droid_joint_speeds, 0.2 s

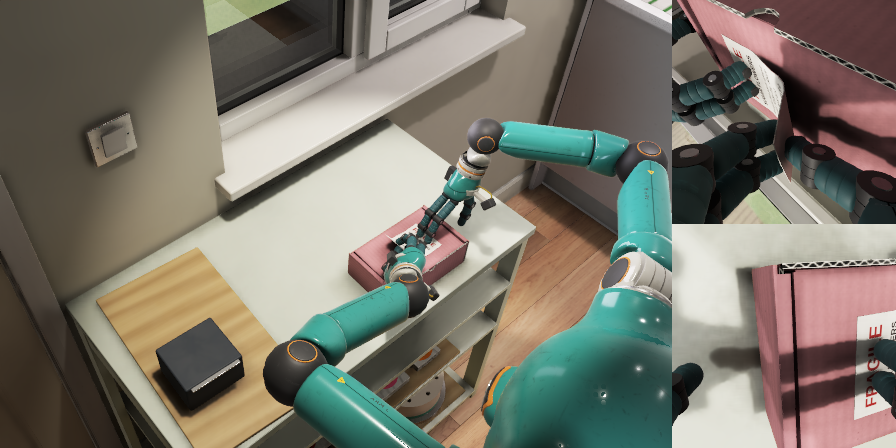R joints 49 87 -25 103 101 -78 -51, 474 -359 60, 7 30 -95, 20 93 31, 114, tips 0 -64 146, 12 66 145, -12 67 145. L joints 113 28 -94 103 20 -41 45, 497 -221 101, 49 -72 -49, 34 68 -65, 0, tips 0 8 145, 12 -8 146, -12 -5 146. Torso joints 410. Base. Camera 49 628 1242, 39 -54 -75, -79 -61 2

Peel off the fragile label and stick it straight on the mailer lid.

[-0.01, 0.00, 0.00, -0.01, 0.00, 0.01, -0.01, 0.22, 0.000, 0.000, 0.000, 0.000, -0.007, 0.000, 0.000, -0.011, 0.000, 0.01, 0.01, 0.00, 0.01, 0.02, 0.00, 0.00, 1.00, 0.000, 0.009, 0.005, 0.000, -0.005, 0.005, 0.000, -0.009, 0.005, 0.000, 0.000, 0.000, 0.00]
